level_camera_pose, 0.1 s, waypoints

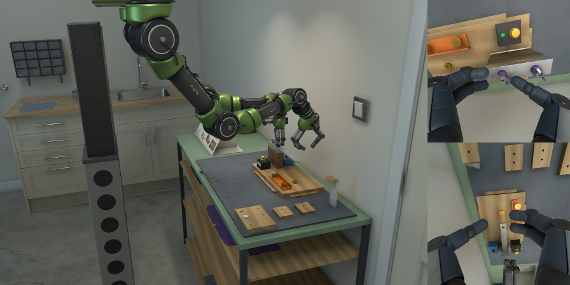R 370 553 1435, 0 100 0, -96 0 -27, 32, tips 0 -25 129, 12 24 130, -12 24 130. L 292 618 1677, 0 100 0, -1 0 100, 34, tips 0 28 131, 12 -23 130, -12 -23 130. Base. Camera 778, -1 34 94, 100 3 0
R593638609500600500404500473032t500500500i500500500m500500500 L573655669500600500499500600034t500500500i500500500m500500500 B500500500

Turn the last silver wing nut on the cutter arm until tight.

R593638609500600501404500473031 L576655668500600500499500600033t500499500m500499500 B500500499
